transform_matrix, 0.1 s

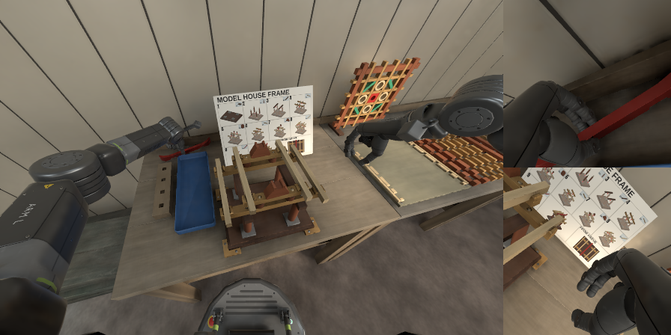R 432 -290 1023, 0 0 -100, 90 43 0, 23, tips 15 28 125, 24 66 126, 6 66 126, -10 40 66, -21 39 59. L 694 331 795, 0 0 -100, -84 -55 0, 9, tips 15 -34 124, 24 -58 126, 6 -58 125, -10 -40 62, -21 -39 56. Base. Head 0 45. Camera 106 -1 1350, 66 0 -75, 0 -100 0
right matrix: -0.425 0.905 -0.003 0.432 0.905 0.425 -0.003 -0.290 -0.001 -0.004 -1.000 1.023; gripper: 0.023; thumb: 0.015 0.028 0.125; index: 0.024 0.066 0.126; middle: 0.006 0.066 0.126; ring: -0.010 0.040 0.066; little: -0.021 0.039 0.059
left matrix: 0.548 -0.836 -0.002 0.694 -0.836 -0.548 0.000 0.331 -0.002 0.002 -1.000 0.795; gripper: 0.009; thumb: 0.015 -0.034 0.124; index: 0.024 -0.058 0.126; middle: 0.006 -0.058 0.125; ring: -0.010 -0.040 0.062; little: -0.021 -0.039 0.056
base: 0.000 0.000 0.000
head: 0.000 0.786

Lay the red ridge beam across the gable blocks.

right gripper: 0.024
left matrix: 0.519 -0.855 -0.004 0.692 -0.855 -0.519 0.001 0.330 -0.003 0.002 -1.000 0.824; gripper: 0.000; thumb: 0.017 -0.051 0.119; index: 0.023 -0.049 0.123; middle: 0.006 -0.051 0.122; ring: -0.010 -0.040 0.060; little: -0.020 -0.039 0.055
head: -0.001 0.783
